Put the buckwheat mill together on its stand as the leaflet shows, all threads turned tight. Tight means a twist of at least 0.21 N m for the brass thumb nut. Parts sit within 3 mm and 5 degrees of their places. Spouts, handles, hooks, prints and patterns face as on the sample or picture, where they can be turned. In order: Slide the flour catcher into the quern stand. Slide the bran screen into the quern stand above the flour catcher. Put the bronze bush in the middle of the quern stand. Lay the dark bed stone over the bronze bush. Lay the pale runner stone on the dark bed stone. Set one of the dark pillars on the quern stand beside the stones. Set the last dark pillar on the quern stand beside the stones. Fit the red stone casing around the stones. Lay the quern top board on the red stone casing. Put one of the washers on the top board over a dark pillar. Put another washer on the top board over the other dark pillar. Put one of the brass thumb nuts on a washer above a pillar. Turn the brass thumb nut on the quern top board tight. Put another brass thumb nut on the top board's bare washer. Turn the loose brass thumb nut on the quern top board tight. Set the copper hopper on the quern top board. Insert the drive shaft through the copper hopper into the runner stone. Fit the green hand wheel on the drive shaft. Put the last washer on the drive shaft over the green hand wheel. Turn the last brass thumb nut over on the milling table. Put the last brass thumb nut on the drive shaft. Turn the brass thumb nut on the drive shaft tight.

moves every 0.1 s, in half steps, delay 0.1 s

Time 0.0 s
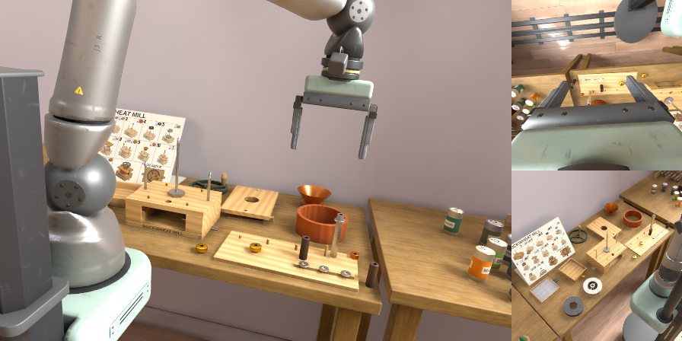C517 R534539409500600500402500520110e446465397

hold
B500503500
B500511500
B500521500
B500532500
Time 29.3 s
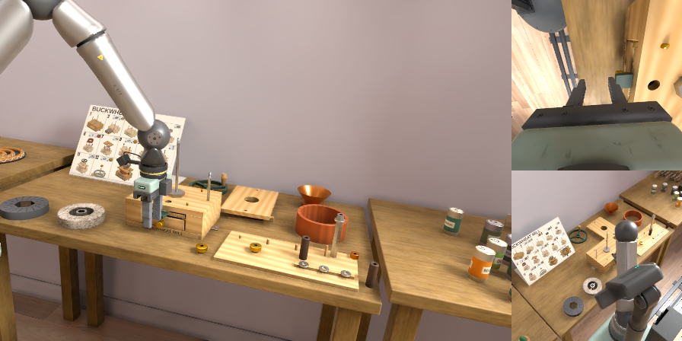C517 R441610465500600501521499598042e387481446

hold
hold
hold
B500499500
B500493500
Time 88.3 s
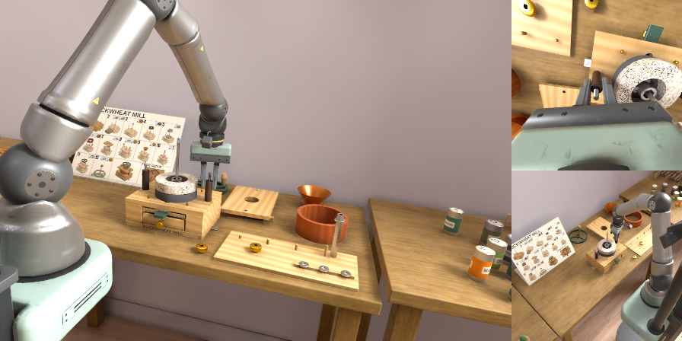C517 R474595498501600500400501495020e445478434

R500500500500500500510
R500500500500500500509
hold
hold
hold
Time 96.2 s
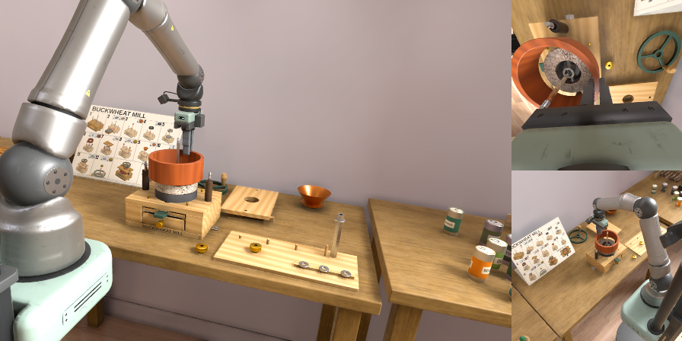C517 R454577521501600500521500598009e428477444

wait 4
R502502501497502501500
R504506500496502502500
R503510499
R501512498
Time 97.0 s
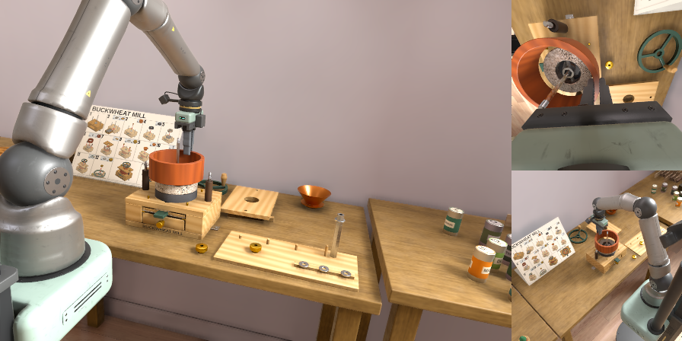C517 R454578521500600499522501598009e428478445

R499512497
R501516498
R500526500
R500536500
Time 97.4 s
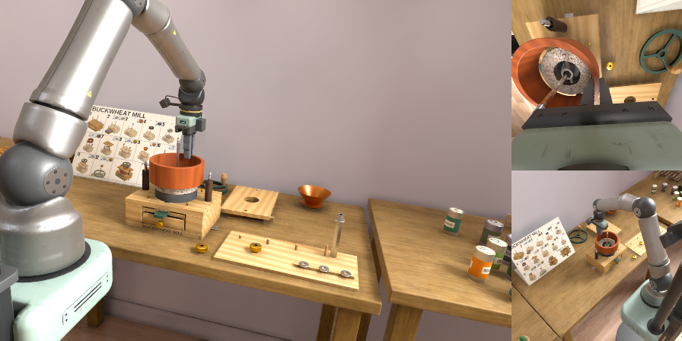C517 R454581521500600499522501598009e429479447

R500534500
R498528499
R500522500
R500516500
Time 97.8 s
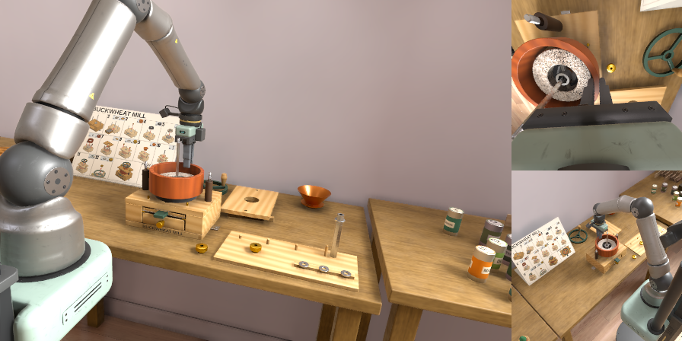C517 R454589521500600499522501598009e430481450

R500512500
R500510500
R500506500
hold
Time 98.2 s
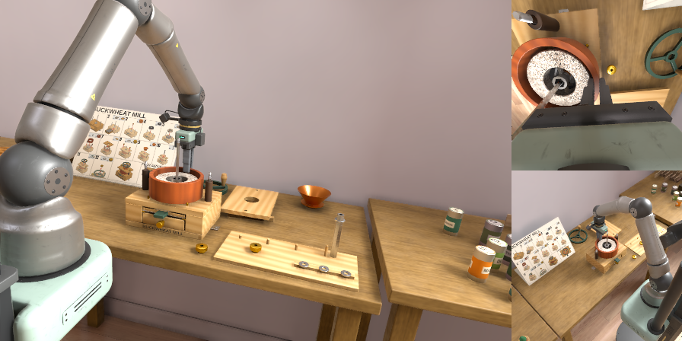C517 R454592521500600499522501598009e430482451

hold
hold
R498500499500500500510
R499500497500500500509
hold
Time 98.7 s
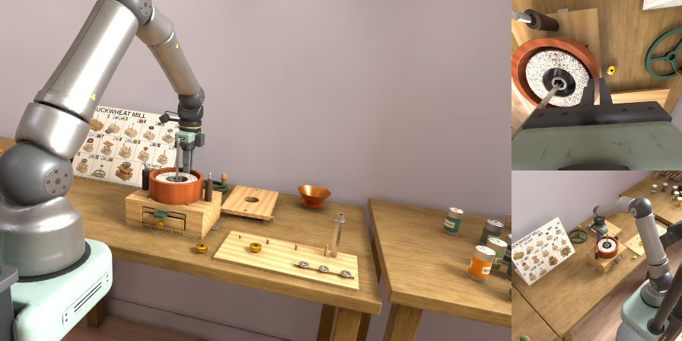C517 R454592521500600499521501598018e430481451

hold
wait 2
R500484500
R503466502
R522454502
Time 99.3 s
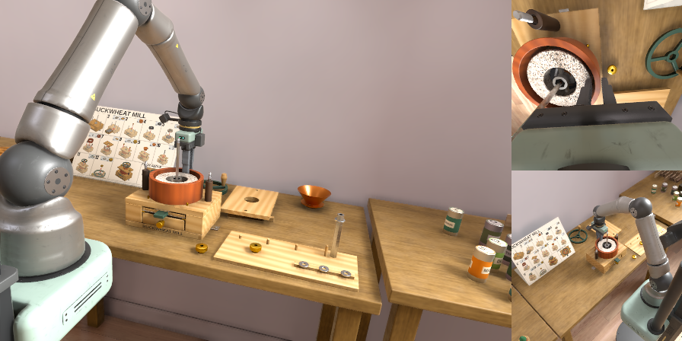C517 R454589520500600499522501598018e430480449

R546454506500500500540
R571468507500498500540
R589488509500498500540
R595508510500500500540
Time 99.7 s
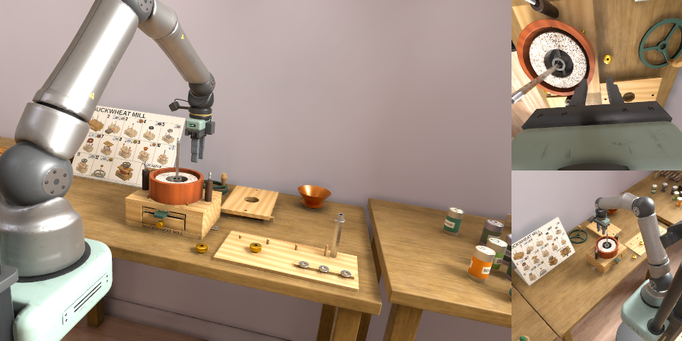C517 R466581522500600499521501598059e435482449

R593524509500500500540
R589540509500498500513
R582554509e556548524
R576564508503498499500
